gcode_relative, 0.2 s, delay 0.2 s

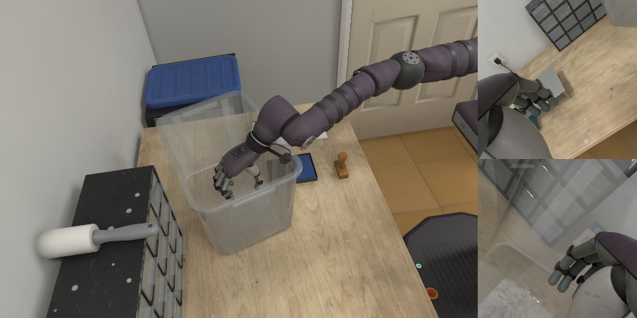R 879 18 101, 9 -3 -100, 96 27 8, 59, tips 15 -3 139, 21 71 140, 4 70 141, -12 59 120, -27 61 107. L 376 509 327, 0 0 -100, -100 0 0, 114, tips 15 24 137, 21 -109 141, 4 -109 141, -13 -110 136, -28 -111 118. Camera 840 697 897, 3 -71 -70, -99 8 -13

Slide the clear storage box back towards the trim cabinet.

T1 G91 G1 X14.1 Y3.9 Z15.8 A1.3 B-4.7 C0.4 S58.4
T1 M100 (ring) 0.0 2.6 3.3
T1 M100 (little) 0.0 2.7 1.7
